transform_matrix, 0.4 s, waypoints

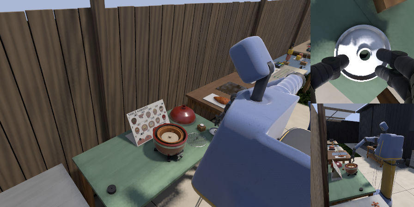R 510 -753 83, 25 -2 -97, 70 -69 19, 43, tips 0 -33 176, 15 32 178, -15 33 177. Base. Camera -162 720 1211, 62 -59 -51, -68 -74 3
matrix: 0.668 0.702 0.247 0.510 0.727 -0.686 -0.017 -0.753 0.157 0.191 -0.969 0.083; gripper: 0.043; thumb: 0.000 -0.033 0.176; index: 0.015 0.032 0.178; middle: -0.015 0.033 0.177
base: 0.000 0.000 0.000

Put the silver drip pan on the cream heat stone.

matrix: 0.681 0.723 0.118 0.521 0.713 -0.691 0.120 -0.761 0.169 0.002 -0.986 0.043; gripper: 0.042; thumb: 0.000 -0.032 0.176; index: 0.015 0.031 0.177; middle: -0.015 0.032 0.178
